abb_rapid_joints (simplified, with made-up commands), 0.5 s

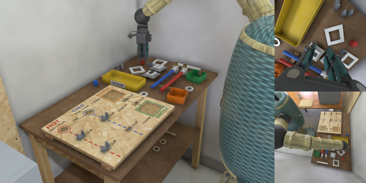R joints 135 31 9 90 -38 -50 -6, 796 -432 129, -1 0 -100, 29 -96 0, 34. Torso joints 614. Base. Camera 10 809 739, 48 -72 -50, -84 -54 -3
MoveAbsJ [134.5,30.5,9.2,90.4,-37.8,-49.7,-6.3], v10, fine, tool0;
g_MoveTo 34.1;
Set_torso [613.8];
Set_base [0.0,0.0,0.0];

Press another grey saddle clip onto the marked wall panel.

MoveAbsJ [130.0,34.2,6.1,79.3,-34.7,-52.4,-2.4], v300, fine, tool0;
Set_torso [615.0];
